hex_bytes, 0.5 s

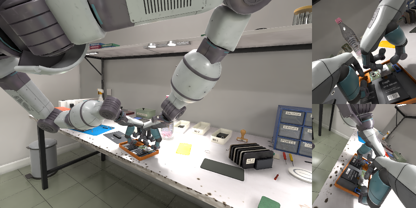R -12 333 722, -1 100 2, -62 -3 78, 12, tips 24 36 133, 26 81 135, 9 54 93. L -88 339 788, 11 99 10, -63 15 -76, 3, tips 24 -41 133, 27 -75 135, 9 -54 93. Base. Camera 362, 1 16 99, 100 -4 0

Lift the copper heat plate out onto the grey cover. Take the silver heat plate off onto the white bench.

7D28A2880800800800E7380080080080080080080080080077C78285A8067FA7D0F81800800800800800800800800800800800800
